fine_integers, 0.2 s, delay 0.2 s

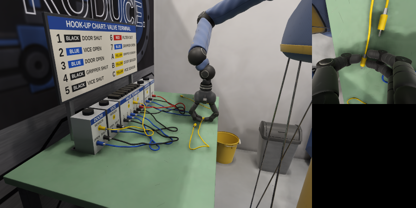R 387 -349 852, -1 -4 -100, 94 -34 1, 12, tips 0 -18 159, 15 17 160, -15 15 160. Base. Camera 673 595 1287, -3 -94 -33, -100 3 0
38701,-34857,85239,25525,17860,-407,1203,0,-1848,15859,1517,1663,15980,-1517,1548,16038,0,0,0

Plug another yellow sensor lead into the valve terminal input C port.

38700,-34874,85150,25518,17857,-427,0,0,-1313,15586,1517,1042,15803,-1517,861,15788,3,4,-1
